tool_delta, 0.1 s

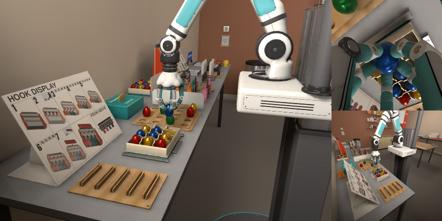R 18 337 1059, 0 100 1, -29 1 -96, 29, tips 0 -22 146, 20 -6 147, 13 18 146, -13 19 146, -22 -6 146. Base. Camera 467, 0 32 95, 100 -1 0

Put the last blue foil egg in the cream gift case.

R515552504499500500485t500508496i487503493m493491495r507490495l512503494
